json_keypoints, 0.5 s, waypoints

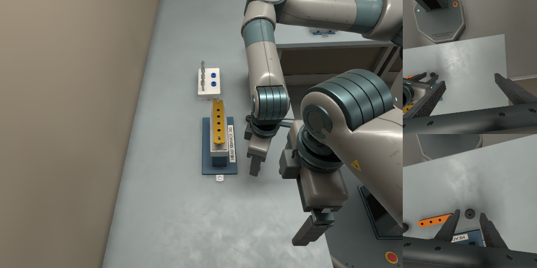R 524 63 35, 0 0 -100, 36 93 0, 52. L 504 274 246, 0 0 -100, 0 100 0, 128. Base. Camera 647 477 729, 5 -61 -79, -100 -1 -5
{"right": {"points": [523.6, 62.5, 154.7, 510.7, 29.0, 34.6, 536.9, 96.4, 34.8]}, "left": {"points": [504.4, 274.0, 366.4, 504.0, 347.9, 246.3, 504.2, 199.9, 246.5]}, "base": [0.0, 0.0, 0.000]}

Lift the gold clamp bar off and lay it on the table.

{"right": {"points": [553.7, 43.2, 264.7, 524.3, 22.5, 144.6, 583.8, 63.5, 144.8]}, "left": {"points": [504.0, 273.4, 366.9, 503.8, 347.3, 246.8, 504.0, 199.3, 246.9]}, "base": [0.3, -0.1, 0.000]}
